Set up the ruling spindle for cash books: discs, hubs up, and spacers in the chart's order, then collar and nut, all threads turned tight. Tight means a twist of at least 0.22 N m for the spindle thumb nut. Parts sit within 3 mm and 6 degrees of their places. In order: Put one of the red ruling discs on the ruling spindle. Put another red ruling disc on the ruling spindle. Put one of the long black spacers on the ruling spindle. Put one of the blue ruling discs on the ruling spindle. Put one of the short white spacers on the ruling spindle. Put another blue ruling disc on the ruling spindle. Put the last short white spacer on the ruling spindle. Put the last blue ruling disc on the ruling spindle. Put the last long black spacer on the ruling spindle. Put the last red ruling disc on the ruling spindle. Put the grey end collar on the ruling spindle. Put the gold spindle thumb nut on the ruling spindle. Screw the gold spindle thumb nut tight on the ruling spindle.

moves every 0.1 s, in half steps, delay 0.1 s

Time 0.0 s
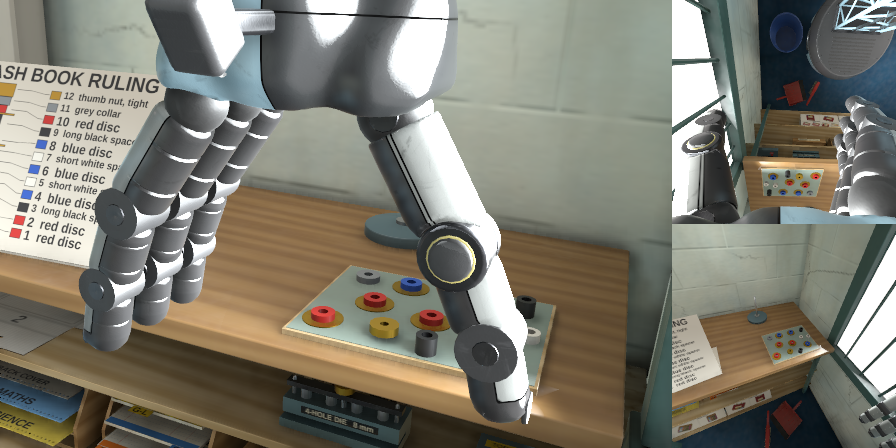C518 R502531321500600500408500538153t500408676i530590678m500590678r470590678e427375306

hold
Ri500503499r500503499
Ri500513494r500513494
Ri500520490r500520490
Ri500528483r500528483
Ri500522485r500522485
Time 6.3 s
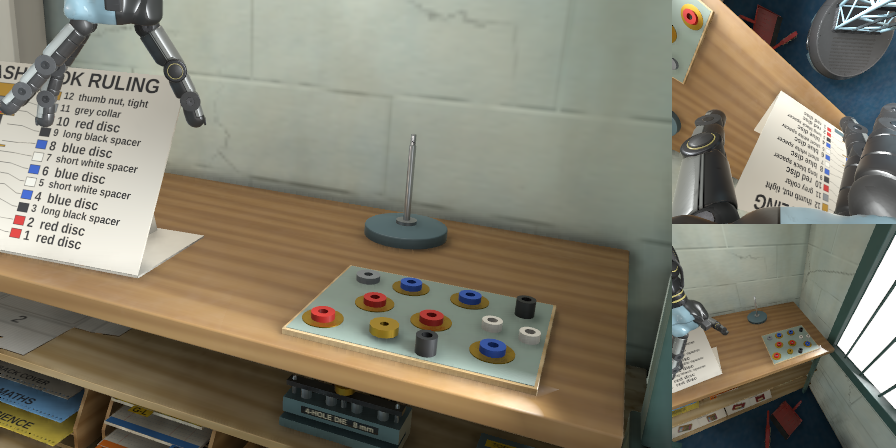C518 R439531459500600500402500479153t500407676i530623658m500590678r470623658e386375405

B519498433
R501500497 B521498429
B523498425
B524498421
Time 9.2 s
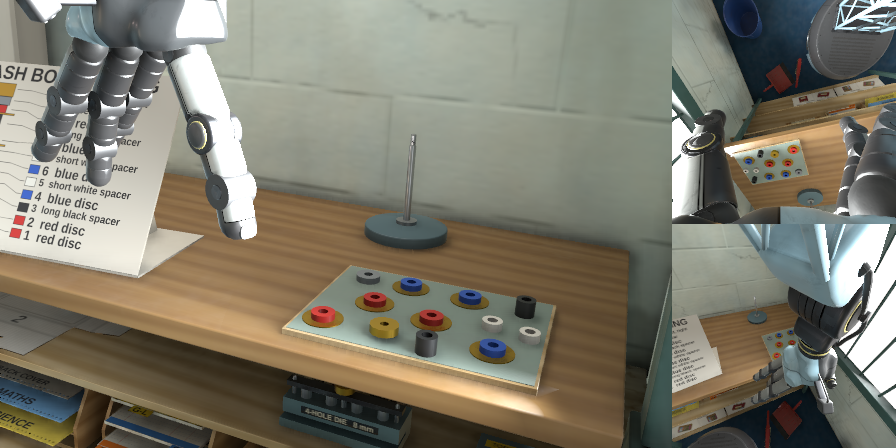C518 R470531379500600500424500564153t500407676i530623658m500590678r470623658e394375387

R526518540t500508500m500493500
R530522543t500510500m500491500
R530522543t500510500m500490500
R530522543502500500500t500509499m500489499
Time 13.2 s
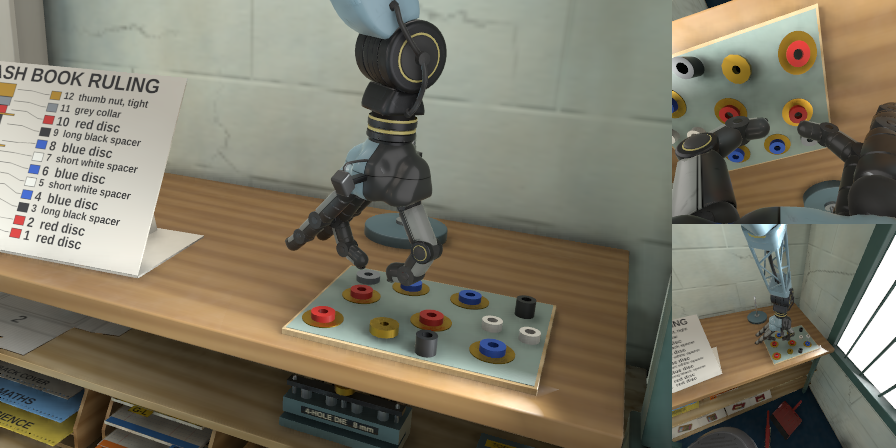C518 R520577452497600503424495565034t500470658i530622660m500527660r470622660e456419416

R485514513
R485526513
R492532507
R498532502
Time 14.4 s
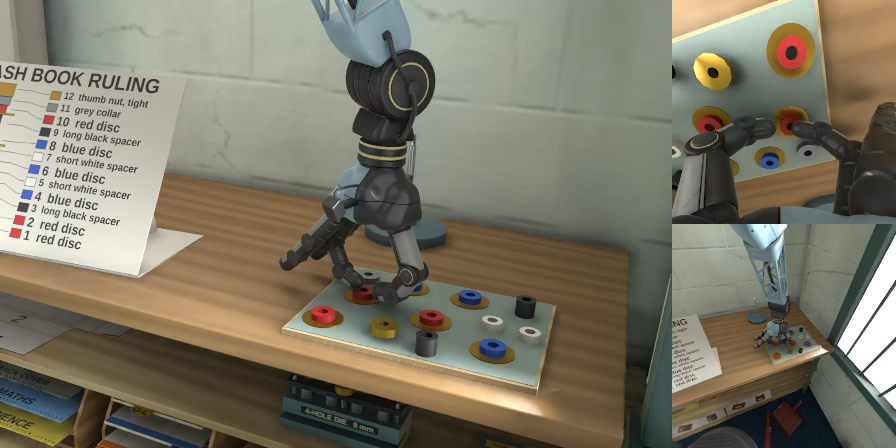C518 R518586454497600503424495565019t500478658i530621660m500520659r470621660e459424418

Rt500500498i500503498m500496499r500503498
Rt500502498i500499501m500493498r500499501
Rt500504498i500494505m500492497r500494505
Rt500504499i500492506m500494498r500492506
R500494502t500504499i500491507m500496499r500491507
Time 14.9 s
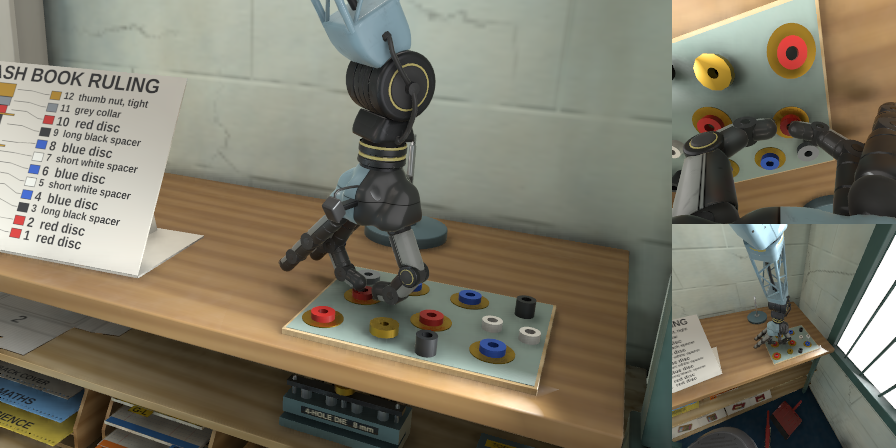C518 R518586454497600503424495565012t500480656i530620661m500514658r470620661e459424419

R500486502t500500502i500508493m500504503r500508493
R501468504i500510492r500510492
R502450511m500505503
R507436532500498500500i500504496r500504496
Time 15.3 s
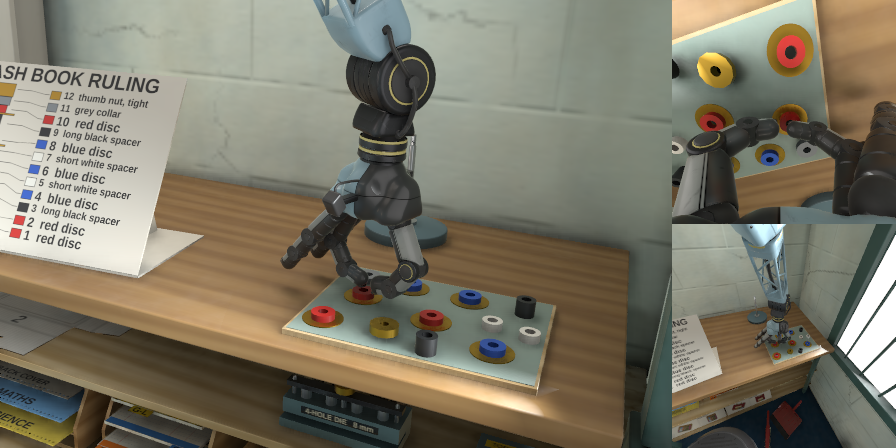C518 R518582454497600503424496565011t500481658i530622659m500515659r470622659e457420418

R516430561
R525430585
R529434594500498500500i500504496r500504496
R528438596
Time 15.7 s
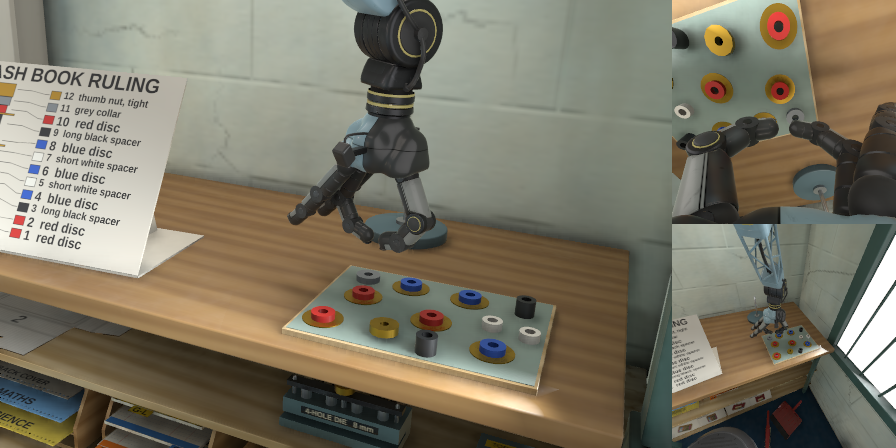C518 R521568467497600503423496564013t500481658i530620661m500517660r470620661e454415425

R526438598500498500500i500505496r500505496
R526436596500498500500i500505496r500505496
R526436596500496500500
R526438596i500501499r500501499
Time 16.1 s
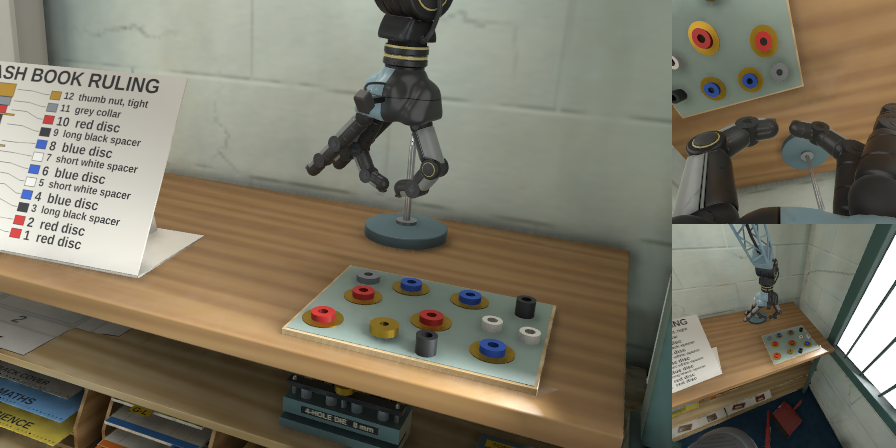C518 R527555486497600503422496563013t500481658i530625657m500517660r470624657e453414435

R526440598500498500500
R526442596500498500500
R528442596
R528440596500498500500
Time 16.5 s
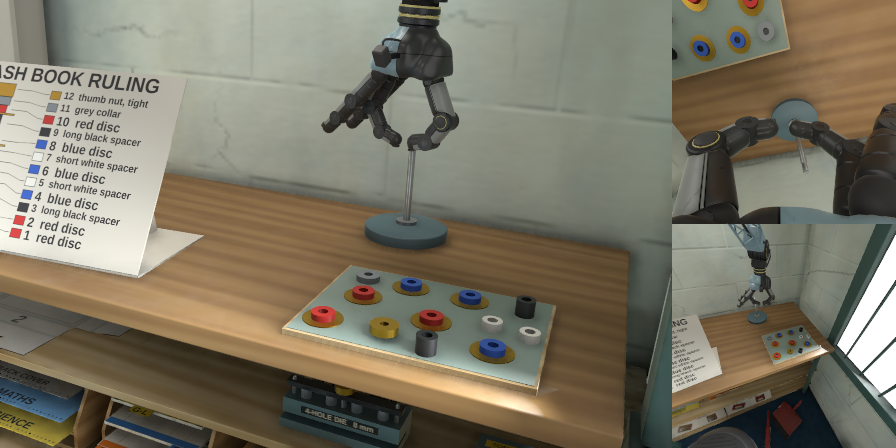C518 R531544503497600503421496561013t500481658i530624658m500517660r470624658e453416443

R526438596500496500500
R525444593
R524454587
R518478567
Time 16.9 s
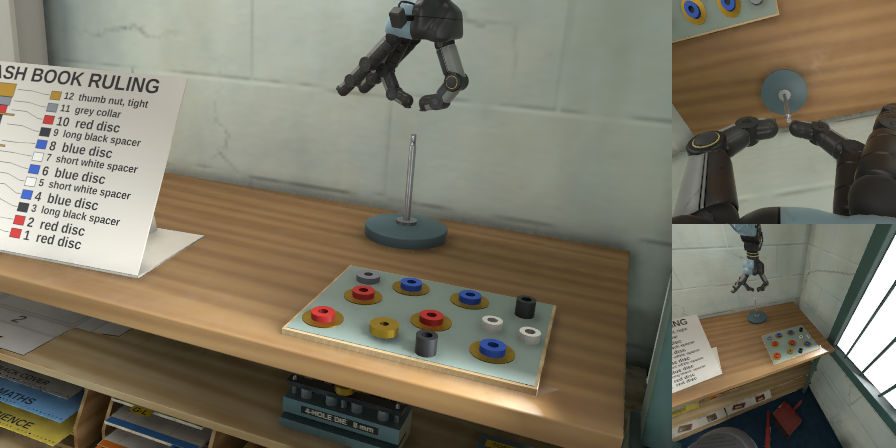C518 R537532522496600503420495560013t500481658i530624658m500517660r470624658e454421455

R512508541
R506522518
R503516505
hold
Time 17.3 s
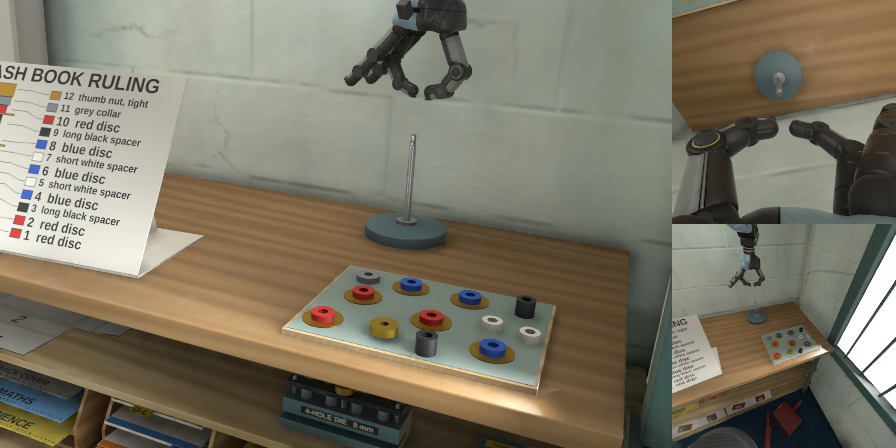C518 R540532532496600502420495560013t500481658i530624658m500517660r470624658e456428462

R498500500
hold
hold
hold
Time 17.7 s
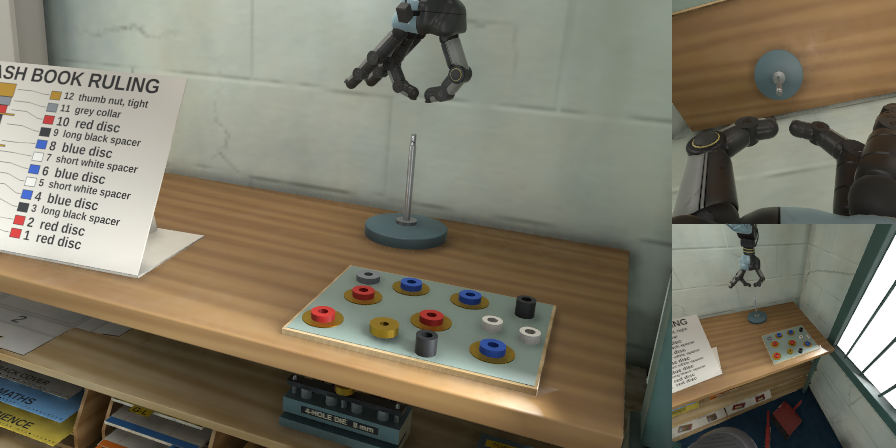C518 R540532532496600503420496560013t500481658i530624658m500517660r470624658e456428462

hold
R494508482t500497500m500503500
R488516461t500493500m500507500
R480530430t500490500m500510500
R474542411
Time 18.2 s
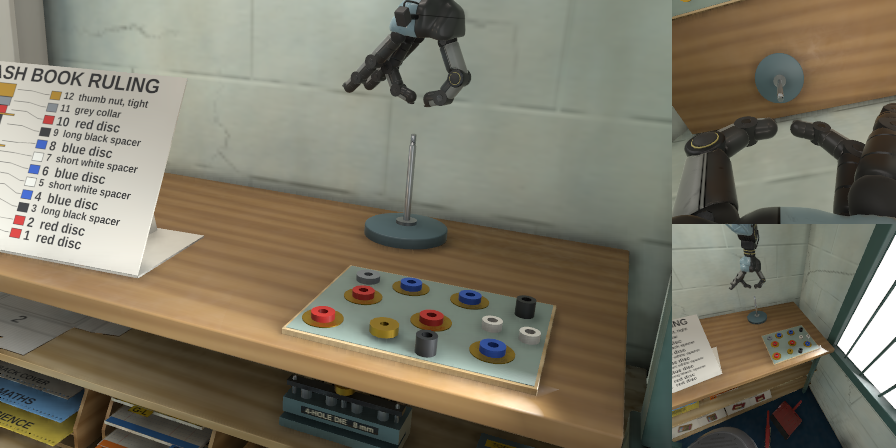C518 R538534527497600502420496560021t500477658i530624658m500521660r470624658e455424457

R469554399
R469554397
R469554397
R469554397
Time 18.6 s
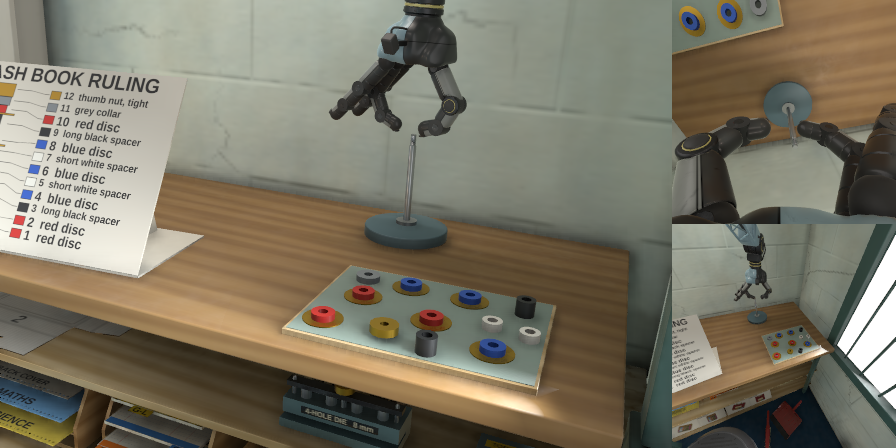C518 R533544510497600503420496560033t500471658i530624658m500527660r470624658e454418448

R469556397
R469556397
R469558399
R469558399
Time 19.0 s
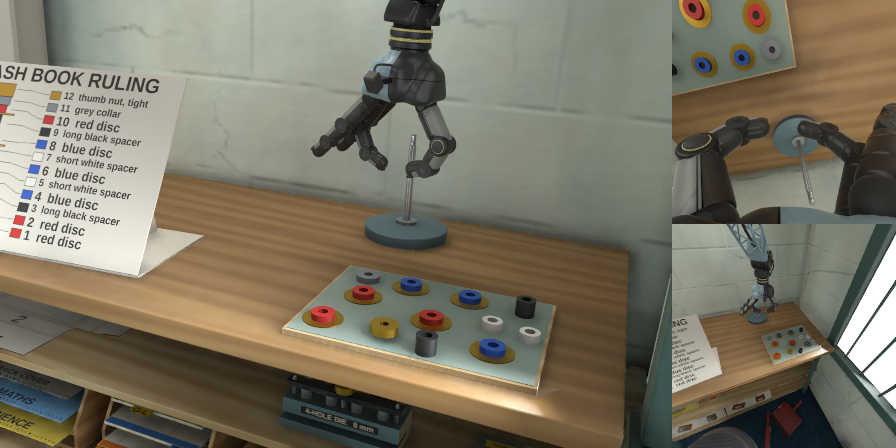C518 R526556487497600503420496560034t500470658i530624658m500527660r470624658e453415433

R469558399
R469556397
R470560403
R473564416
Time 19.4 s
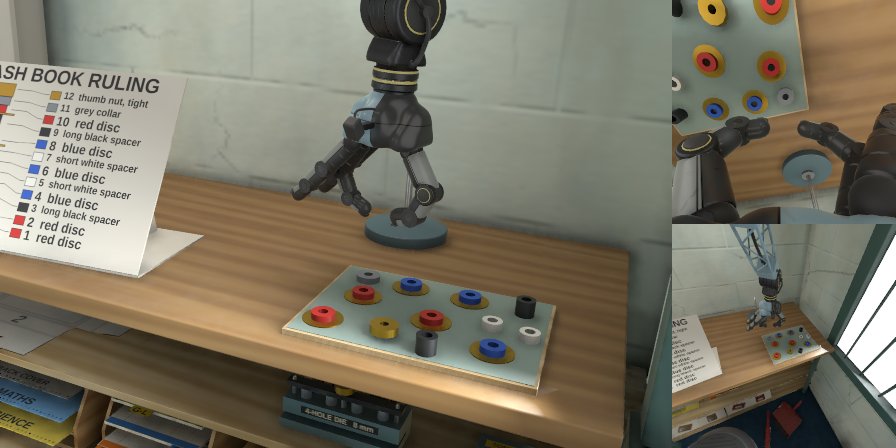C518 R521567469496600503420495560034t500470658i530624658m500527660r470624658e454415425

R481562445
R491550474
R497528493
hold
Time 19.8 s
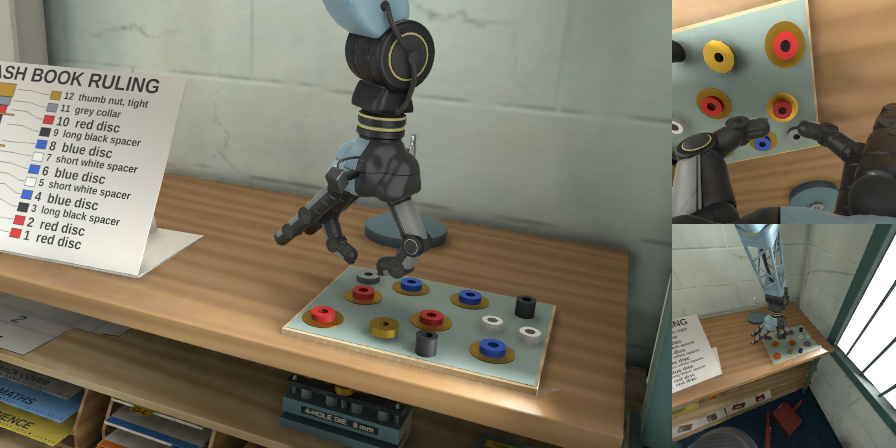C518 R517579457496600503420495560034t500470658i530624658m500527660r470624658e456419419

hold
hold
hold
R498510498
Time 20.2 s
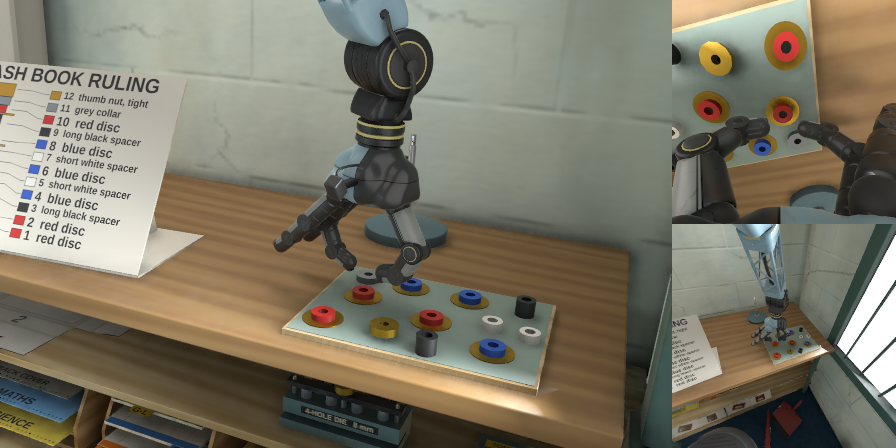C518 R517580457496600503420495560034t500470658i530624658m500527660r470624658e457420419

R497522495
R499528496
R500524498t500503500i500501499m500498500r500501499
R500516500t500506500m500495500
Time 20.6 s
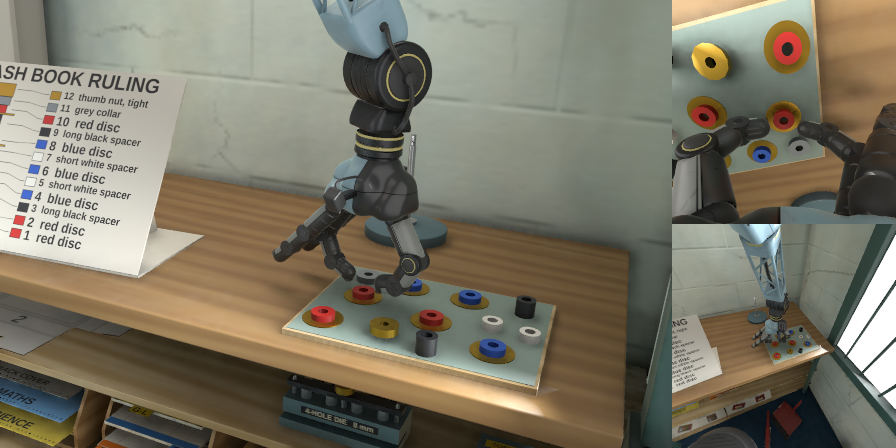C518 R517584456496600503420495560034t500470658i530624658m500527660r470624658e458422420

Rt500506500m500495500
Rm500495500
R498500500t500503500m500495500
Rm500495500
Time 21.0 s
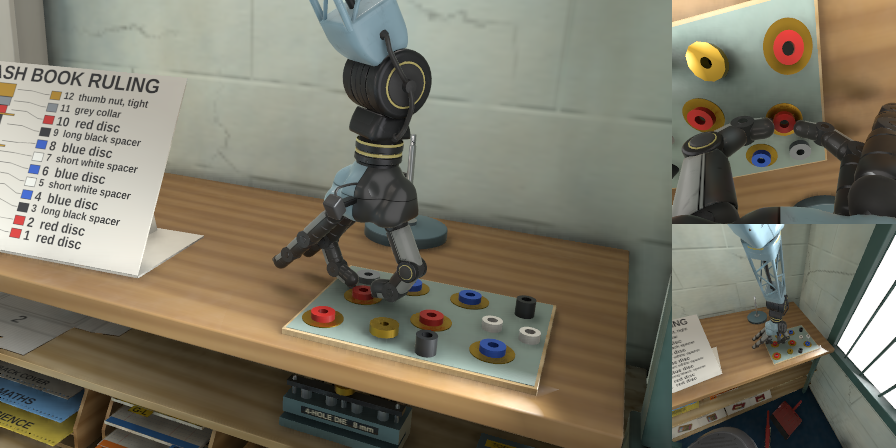C518 R516586456496600503420495560023t500476658i530623659m500522660r470623659e459423420

Rt500498499m500499499
Rt500500498i500500499m500496497r500500499
Rt500503498i500496503m500493496r500496503
Rt500504498i500493506r500493506
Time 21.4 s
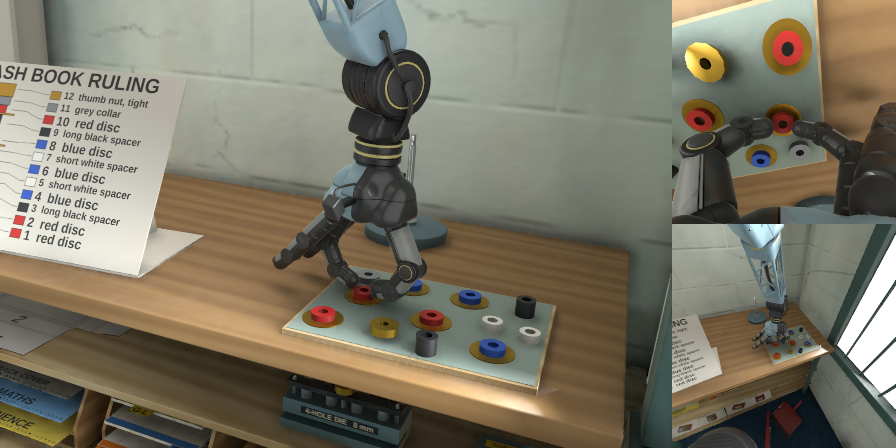C518 R516586456496600503420495560022t500475658i530619662m500520660r470619662e459423420

R500494500t500506498i500493505m500492497r500493505
R500486500i500495504r500495504
R501470504i500495503r500495503
R504452511i500494504r500494504
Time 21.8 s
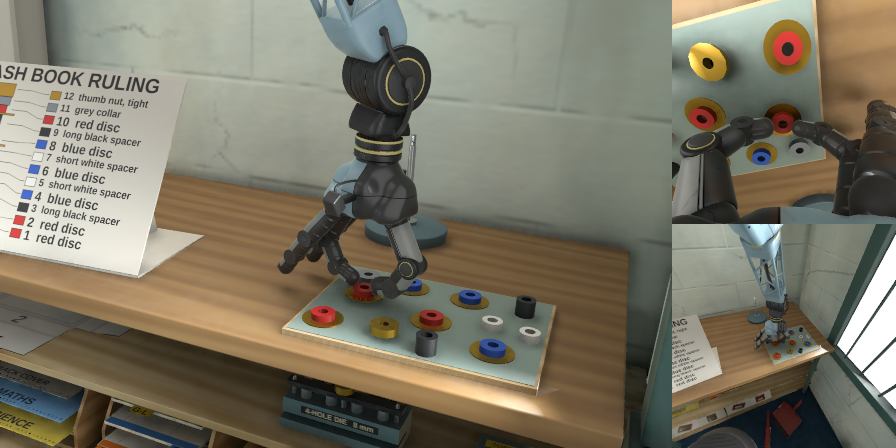C518 R516584456496600503420495560022t500475658i530612668m500520660r470612668e458423420

R510436531
R519428555i500494503r500494503
R524430579
R528436590i500496502r500496502
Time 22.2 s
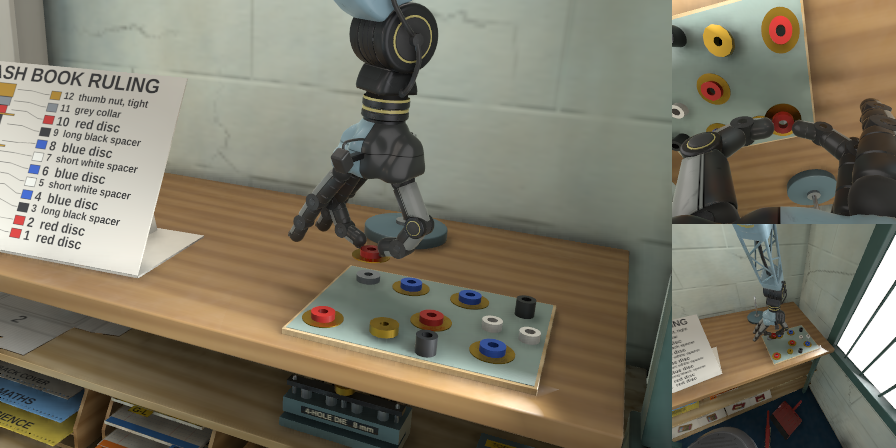C518 R519571464497600503420495560022t500475658i530604672m500520660r470604672e455416422

R529438592i500495503r500495503
R531438593i500494503r500494503
R530436590
R530436590
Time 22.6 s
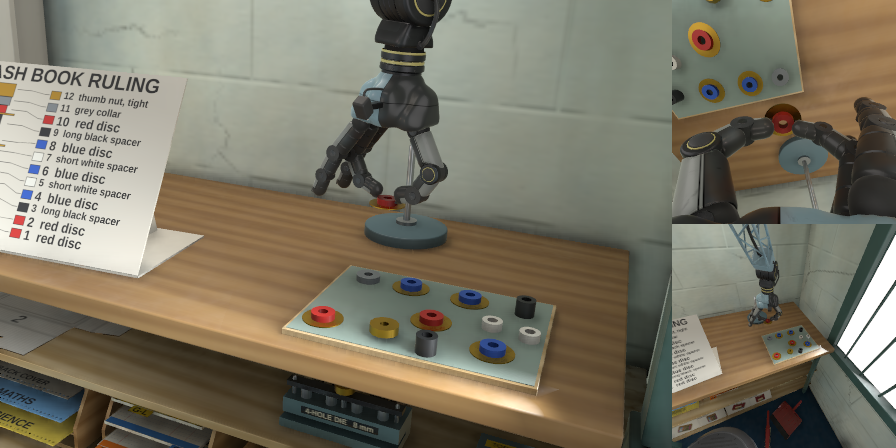C518 R525559482496600503420495560022t500475658i530598675m500520660r470598675e453414431

R530438590i500498501r500498501
R529440594
R529440594
R531440593
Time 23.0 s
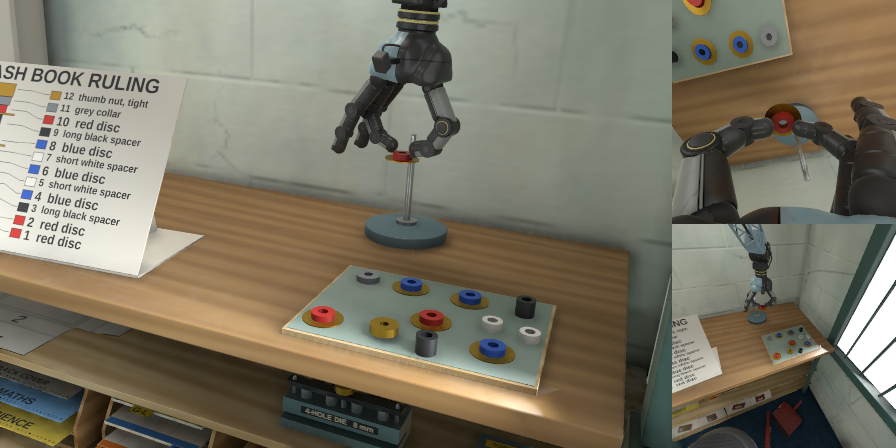C518 R531545503496600503420495560022t500476658i530596676m500520660r470596676e453416443

R531440593
R532440591
R528446588
R525456581
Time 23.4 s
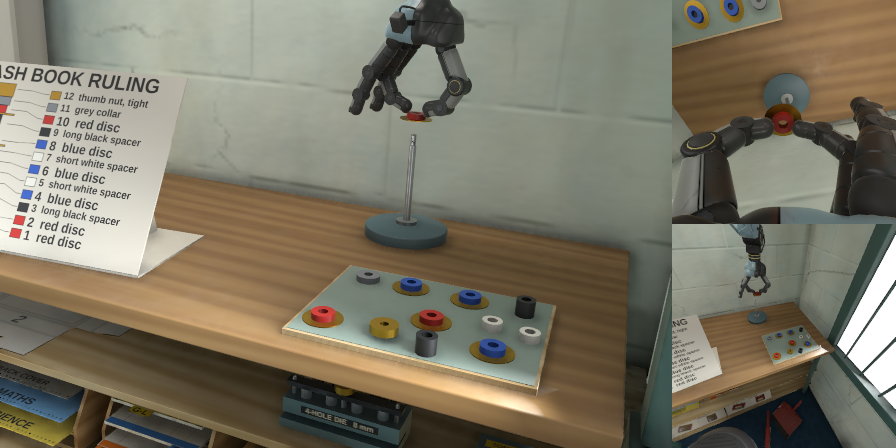C518 R537534519496600502420495560022t500476658i530595676m500520660r470595676e454420452

R519478563
R512508537
R507522516
R503516505
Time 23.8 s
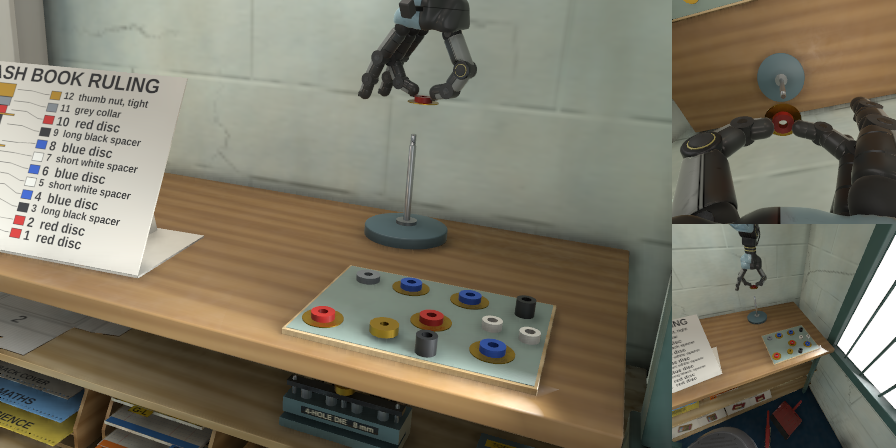C518 R540531530496600502420495560022t500476658i530595676m500520660r470595676e455427461

hold
R498500500
hold
hold
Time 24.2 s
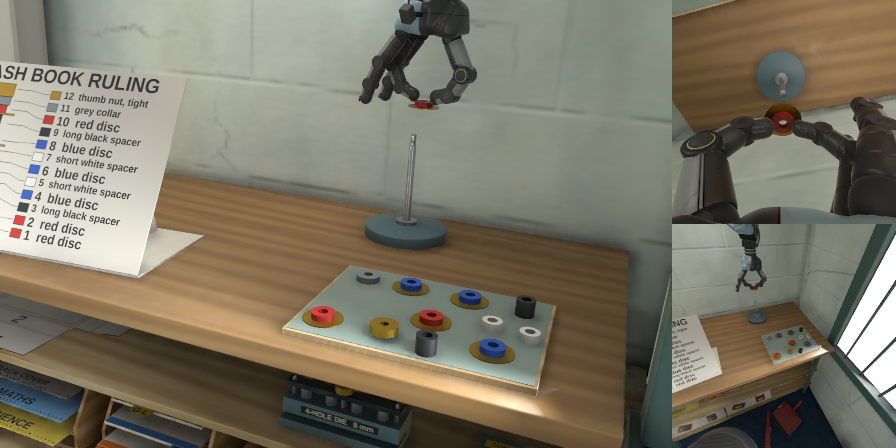C518 R541533531496600503420496560022t500476658i530595676m500520660r470595676e456428461

hold
hold
R493516492
R487534485
R482546480
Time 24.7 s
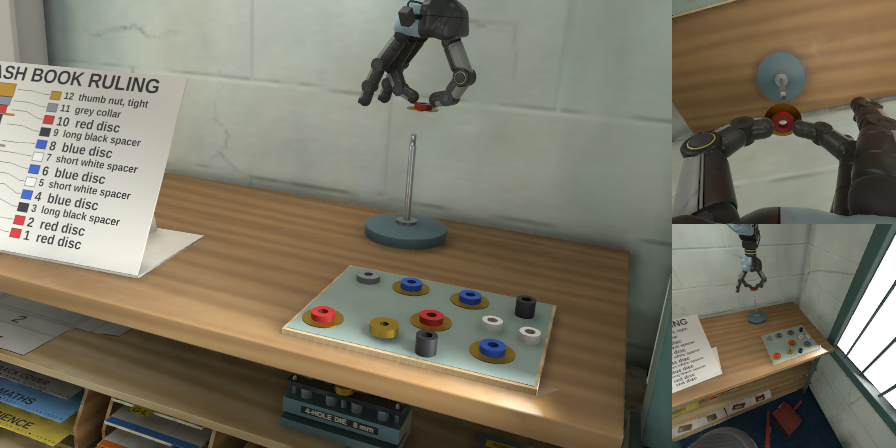C518 R540536529496600502420496560022t500476658i530595676m500520660r470595676e456428460

R482544480
R489534485
R495522495
R500516500
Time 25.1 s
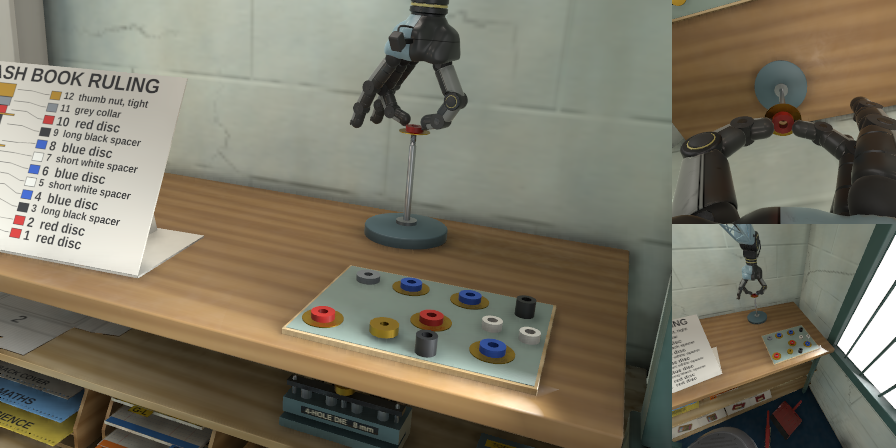C518 R537543526496600503420496560022t500476658i530595676m500520660r470595676e456427459

R500520502
R500526500
R500530500
R498534500503502497500
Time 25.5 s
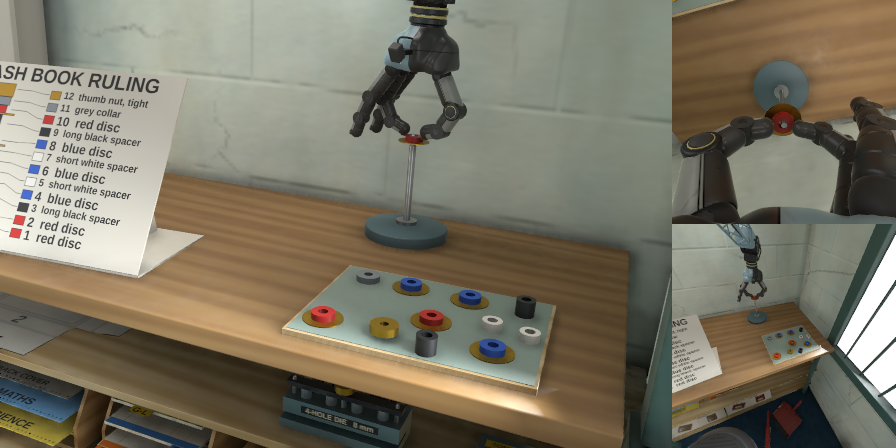C518 R537547526496600503420495560022t500476658i530595676m500520660r470595676e457429459

R498534500508502493500
R499540496517500487500
R499546496525500481500
R499552494530500476500
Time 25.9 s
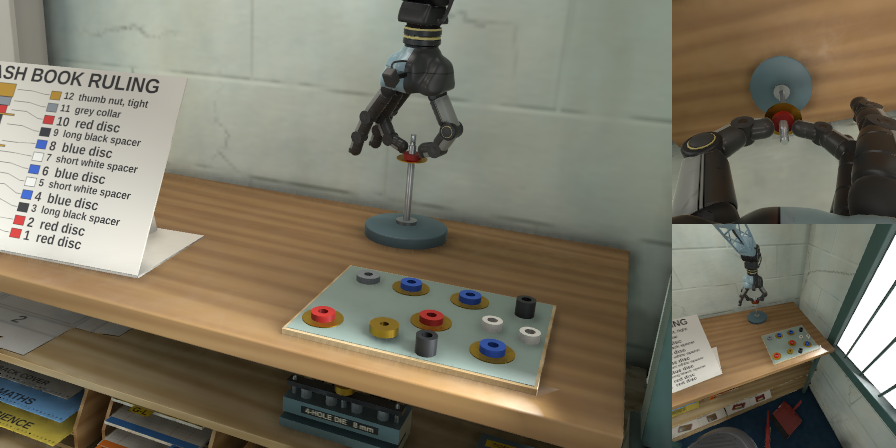C518 R537556527504599512420496560021t500476658i530595676m500520661r470595676e458428454

R499552494532500474500
R499552494534500475500
R497552493534500477500
R499546494529500480500
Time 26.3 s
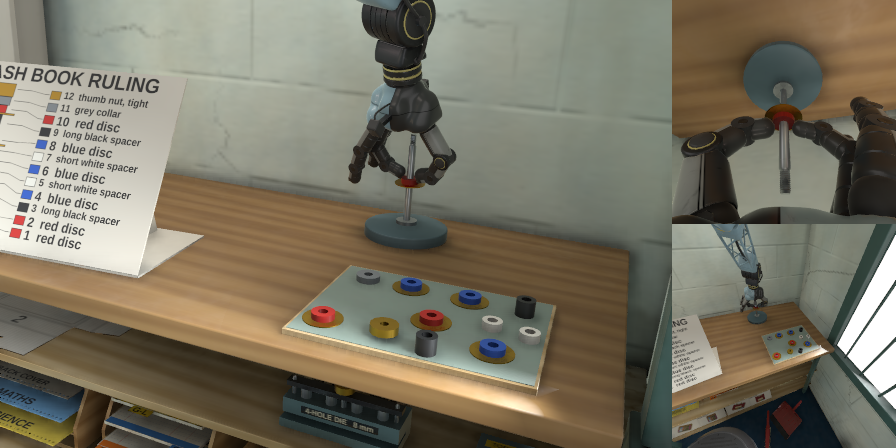C518 R537566527518593531420496559021t500476658i530595676m500520661r470595676e459426446

R499540494522500484500
R501546496512500490500i500499500m500490495r500499500
R500556498
R500552498
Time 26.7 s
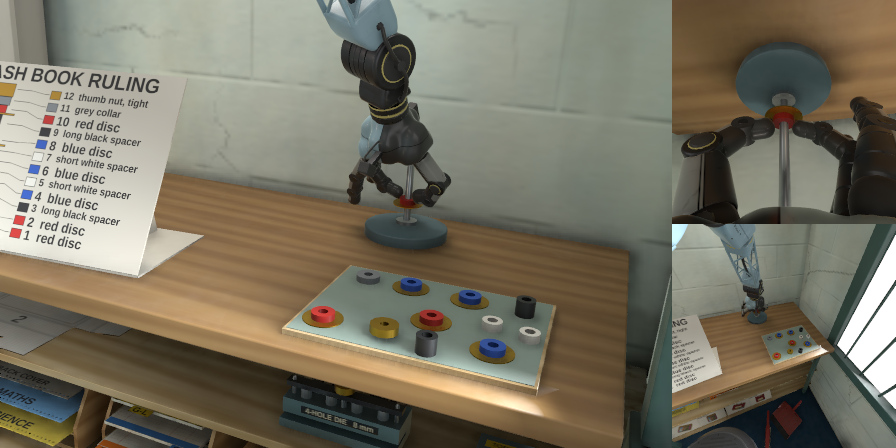C518 R537575526526587542419496559021t500476658i530595677m500521661r470595677e462431438

R500534498
R500514498
R502508498t500503499m500492497
Rt500501500m500497499
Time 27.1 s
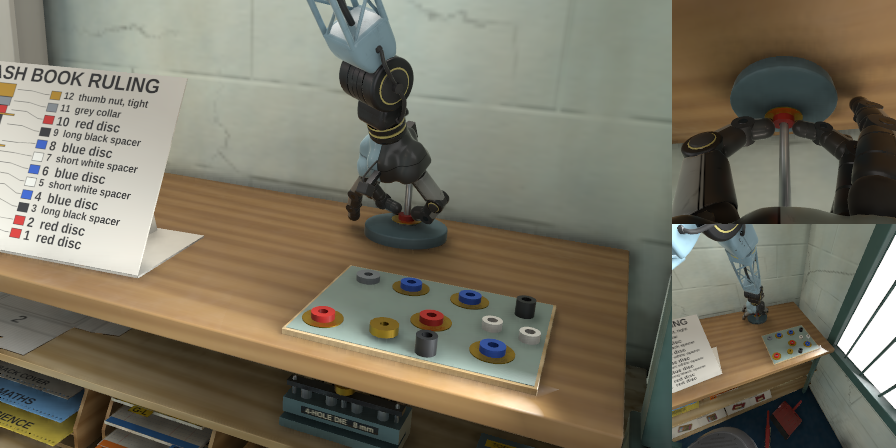C518 R537581526527587542419496559021t500476658i530594677m500521661r470594676e465436439

Rt500499500m500500501
R500504498m500501500
Rt500498500m500501500
Rt500498500m500502500
Rt500496500m500503500
Rt500497500m500504500
Rt500498500
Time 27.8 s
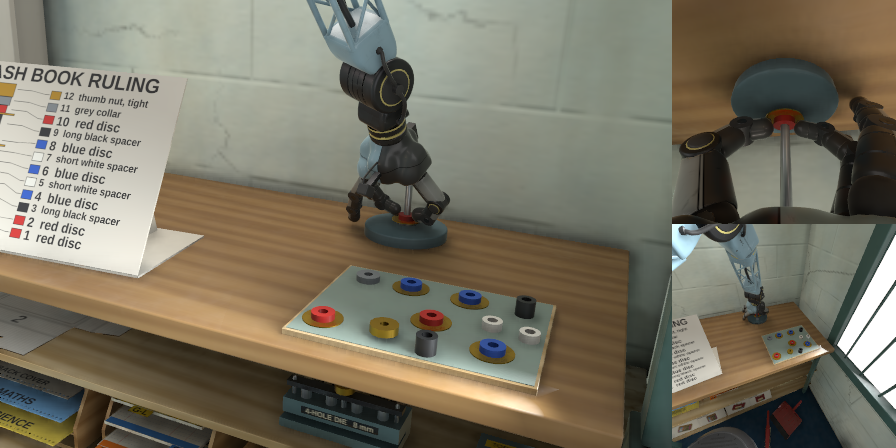C518 R537581526527587542419496559026t500474658i530594676m500523661r470594676e465436439

hold
Ri500514493r500514493
Ri500520489m500499500r500520489
Ri500519488r500519488
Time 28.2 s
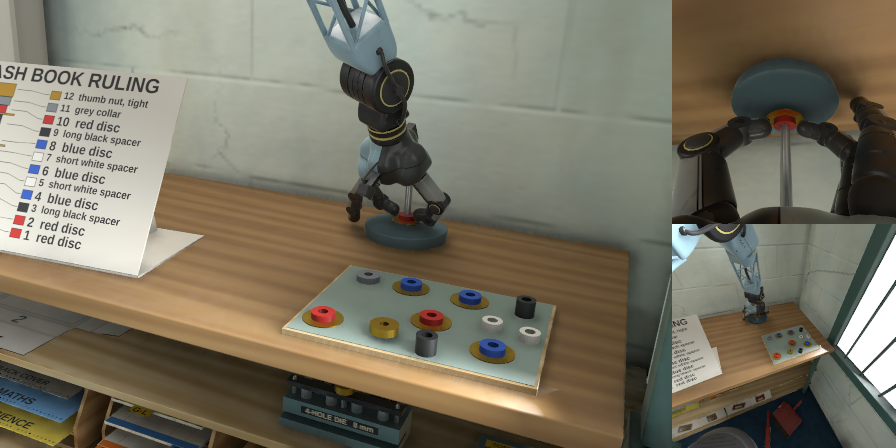C518 R537581526527587542419496559031t500472658i530602673m500526661r470602673e465436439

Ri500515489r500515489
Ri500512491r500512491
Ri500509493r500509493
R500488500t500499500m500501499
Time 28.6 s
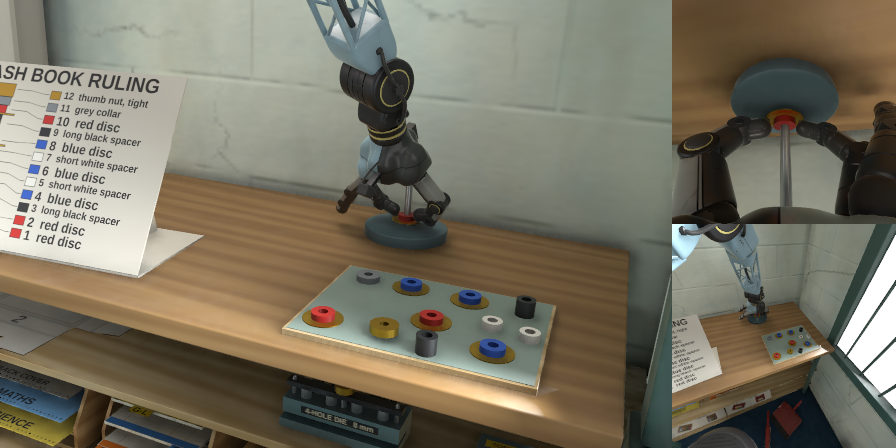C518 R537581526527587542419496559030t500472658i530620661m500525660r470620661e465436439

R500470500
R500446500i500502498m500501500r500502498
R500430500498500502500
R502422500490500508500
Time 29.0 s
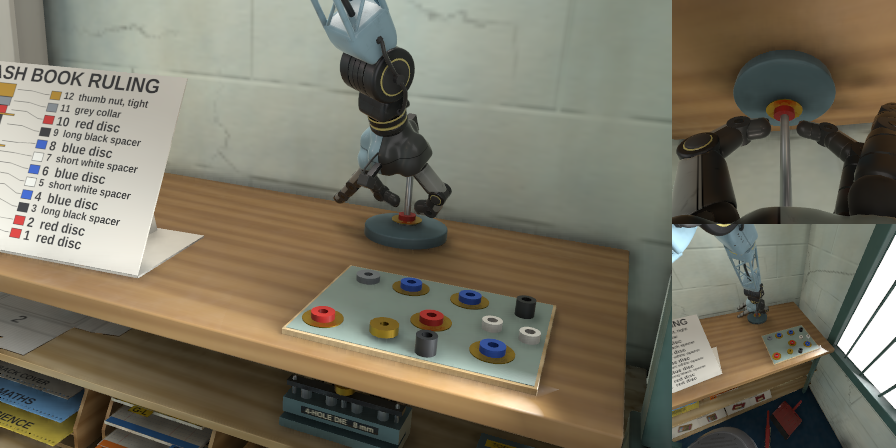C518 R537576526527587542419496559032t500472658i530622659m500526660r470622659e463433438

R502424502480500516500
R503426505473500523500
R503426507468500526500
R501426504466500525500
